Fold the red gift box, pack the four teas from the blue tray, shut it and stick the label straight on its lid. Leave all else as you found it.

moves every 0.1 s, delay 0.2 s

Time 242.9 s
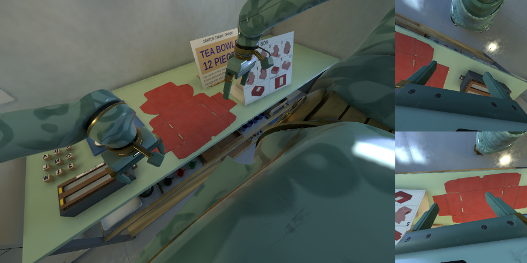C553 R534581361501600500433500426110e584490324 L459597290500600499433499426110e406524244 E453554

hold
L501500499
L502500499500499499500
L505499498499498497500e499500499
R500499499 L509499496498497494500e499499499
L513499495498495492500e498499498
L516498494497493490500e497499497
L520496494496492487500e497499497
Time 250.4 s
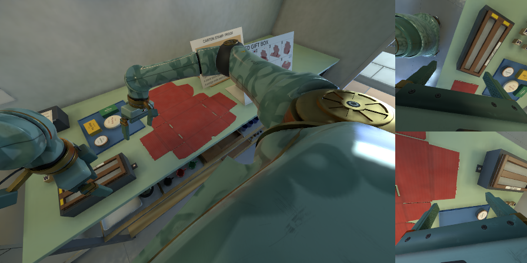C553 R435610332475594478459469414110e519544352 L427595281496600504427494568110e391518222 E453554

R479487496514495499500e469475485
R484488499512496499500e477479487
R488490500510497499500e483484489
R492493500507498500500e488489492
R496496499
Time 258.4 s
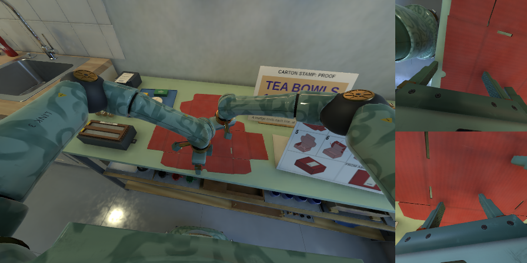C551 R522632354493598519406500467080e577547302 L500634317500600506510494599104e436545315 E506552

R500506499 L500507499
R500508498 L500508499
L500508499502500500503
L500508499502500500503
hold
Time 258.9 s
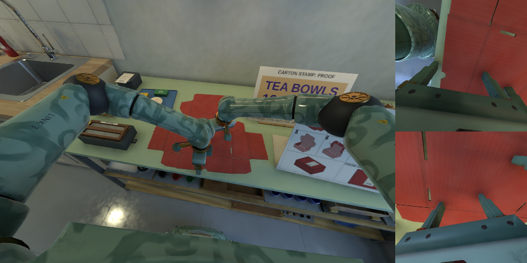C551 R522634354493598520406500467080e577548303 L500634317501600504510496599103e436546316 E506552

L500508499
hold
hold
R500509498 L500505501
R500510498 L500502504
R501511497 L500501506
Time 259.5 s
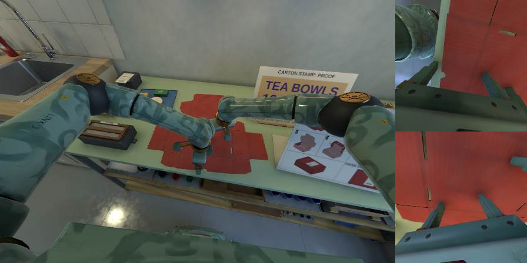C551 R522634354493598520406500467080e577548303 L500634317500600503510497599104e436546316 E506552

L500500508
L500500510
L500500509
L500499506
L500497505
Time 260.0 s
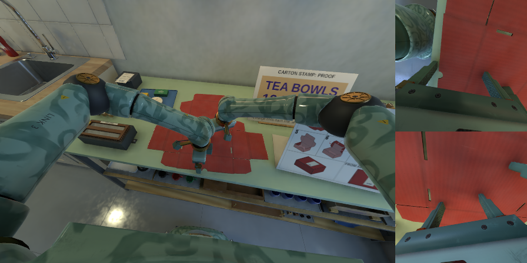C551 R522634354493598520406500467080e577548303 L500634320500600505510495599106e436546316 E506552

L500494505
L500490505
L501487506
L501486507
L501486508
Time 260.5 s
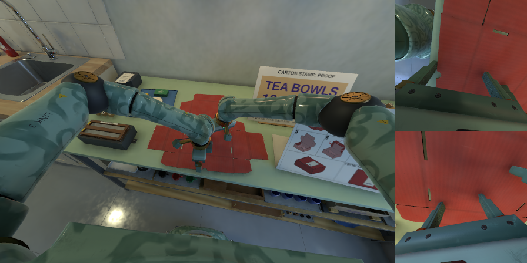C551 R522634354492598521406500467080e577548303 L500631320501600505510495599107e435544316 E506552

L501488508
L500493499
L499501488
L499510488
L499518492
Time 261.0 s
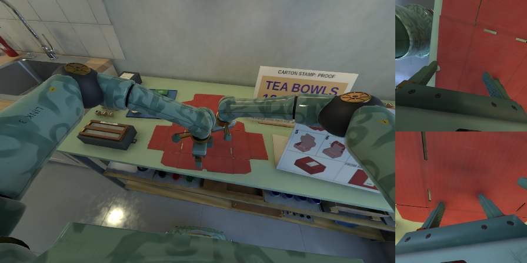C551 R522634354493598520406500467080e577548302 L500626321501600506510494599106e435541316 E506552

L499519497
L500514500
L501507504
L501503506
L501501507
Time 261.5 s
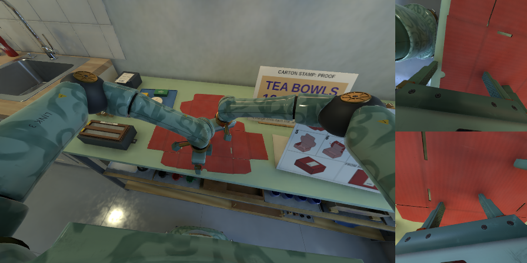C551 R522634354493598520406500467080e577548302 L500633318501600506510494599106e435545315 E506552

L501501508
L501500506
L501498505
L501494505
L501489505
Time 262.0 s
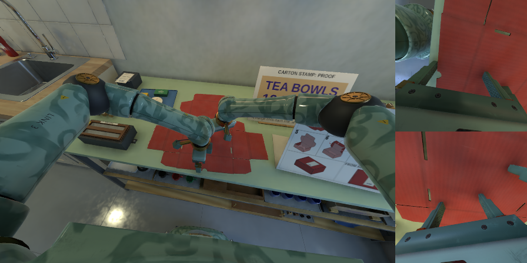C551 R522634354493598520406500467080e577548303 L500634320500600505510495599107e436546316 E506552

L501485507
L501482509
L501480512
L502480515
L502482515
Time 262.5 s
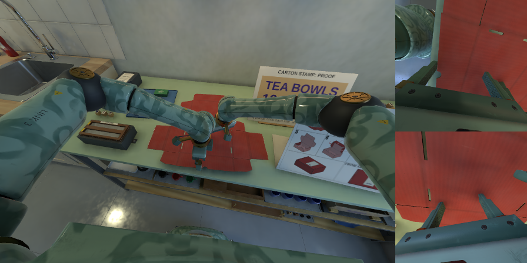C551 R522634354492598521406500467080e577548303 L500628321500600505510495599107e435541316 E506552

L501485514
L501491510
L501497504
hold
hold
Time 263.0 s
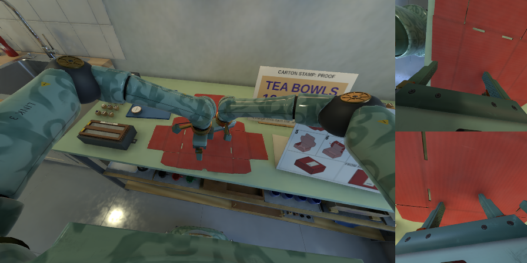C551 R522634354493598520406500467080e577548303 L501620328501600506510494599106e434538316 E506552

L498500488
L496502477
L496509476
L498517483
L499524489
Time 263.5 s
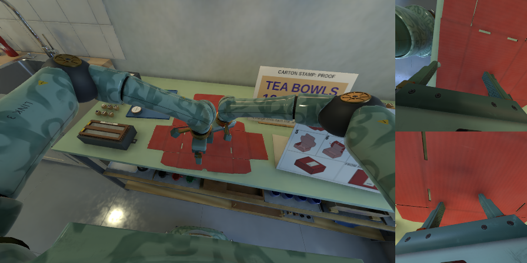C551 R522634354493598520406500467080e577548303 L500621321501600506510494599106e433537316 E506552

L500527494
L500523498
L500515502
L500509504
L501505506
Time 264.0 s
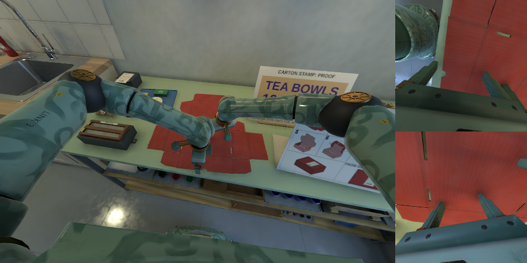C551 R522634354493598520406500467080e577548302 L499632317500600506510494599106e435544316 E506552

L501503506
L501501508
L501501508
L502500508
L502498507
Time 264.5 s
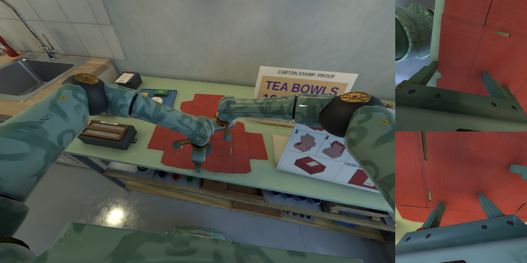C551 R522634354493598520406500467080e577548303 L500634320500600505510495599107e435546316 E506552

L501496507502500500497
L501492508
L501488509
L502485510502499499500
L502483512
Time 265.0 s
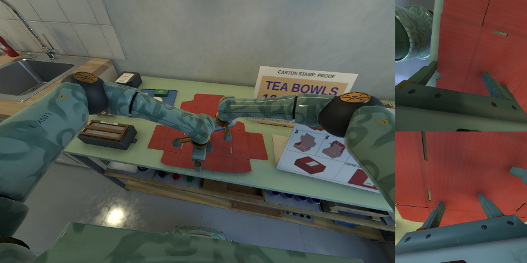C551 R522634354493598521406500467080e577548303 L500631321500600504511496599107e435545316 E506552

L502482514
L503482517
R500501501500500500500 L500507497500500500500
hold
R500501501
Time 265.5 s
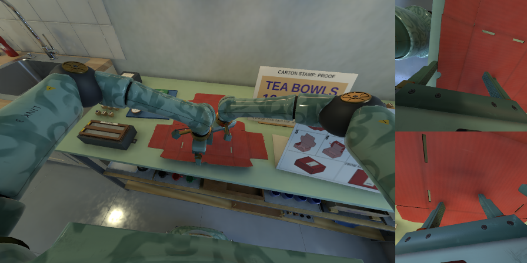C551 R522634354493598521406500467080e577548303 L500624324500600505511495599106e434540316 E506552

hold
L500499499500500500500
R500502499
R500505499
R500507498
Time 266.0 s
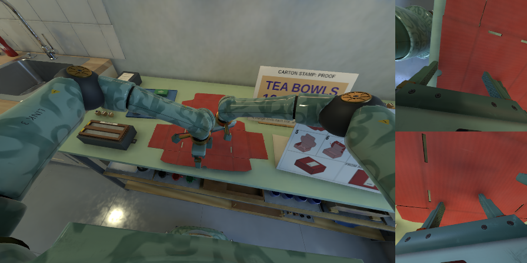C551 R522633354493598521405500467080e577548302 L500628322500600504511496599105e434542315 E506552

R500509498 L500499500
R500510497 L500497503
L499494505501500500500
L499492507502500499500
L500490508
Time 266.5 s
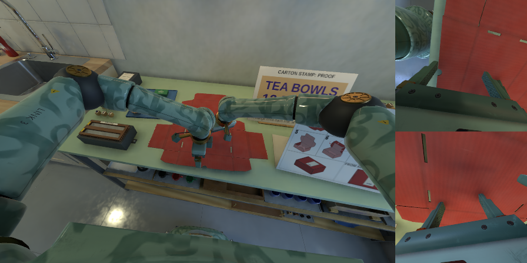C551 R522634354492597522405500467080e577548302 L500627323500600504511496599105e434542316 E506552

L500491508
L501491509
L501491510
L501491511
L501493509
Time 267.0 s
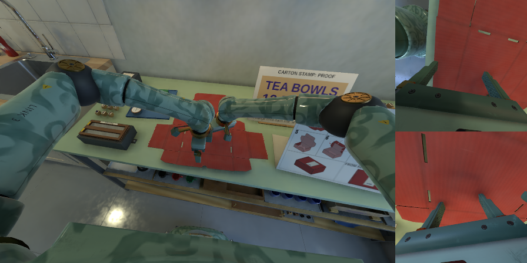C551 R522634354492597522405500467080e577548302 L500622327501600506511494599105e433539316 E506552

hold
hold
hold
hold
R500511497 L498502488
L497506476
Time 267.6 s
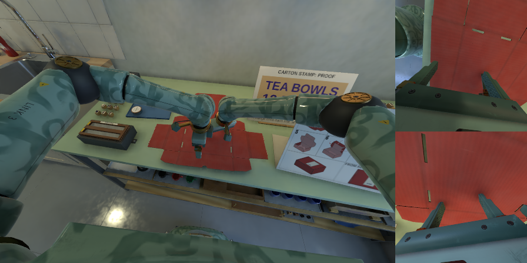C551 R522634354492597522405500467080e577548302 L500620329501600506511494599105e433538316 E506552

L496513475
R500512497 L498520482
L499522491
L500519498
L500514503
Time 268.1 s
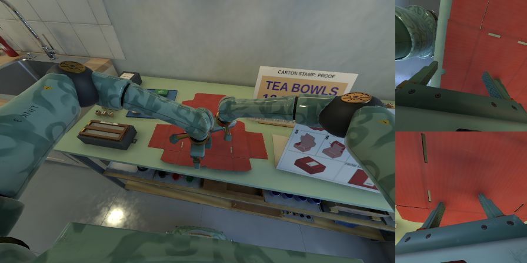C551 R522634354492597522405500467080e577548302 L499626320501600506511494599105e433540316 E506552

L500510505
L501506507
L501503507
L501499507
L501497506
